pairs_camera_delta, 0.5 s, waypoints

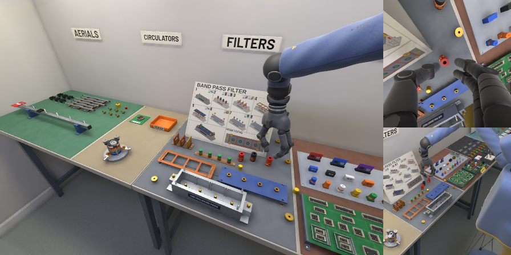R 344 98 721, 11 91 41, 53 30 -79, 30, tips 0 -27 177, 15 26 178, -15 26 178. Camera 577, 0 -82 -57

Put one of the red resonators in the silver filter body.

position x=-4 y=+30 z=+24 rotation rx=+0.5 ry=+0.1 rz=-0.5 grip=+1 thumb thumb_x=+0 thumb_y=+0 thumb_z=+0 index index_x=+0 index_y=+1 index_z=+0 middle middle_x=+0 middle_y=+1 middle_z=+0
